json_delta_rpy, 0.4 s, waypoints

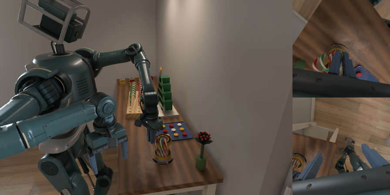R 301 -344 240, 0 0 -100, -77 -64 0, 96. L 425 -93 146, 0 1 -100, -66 75 1, 8. Base. Camera 458 -819 679, -6 91 -40, 100 6 -3

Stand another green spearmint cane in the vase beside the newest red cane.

{"right": {"position": {"x": 0.1, "y": -0.2, "z": -0.3}}, "left": {"position": {"x": 0.0, "y": 0.3, "z": -7.1}, "rotation": {"roll": -0.1, "pitch": 0.0, "yaw": 0.0}, "grip": 0.21}, "base": {"forward": 0.0, "left": -0.1, "turn_left": 0.0}}
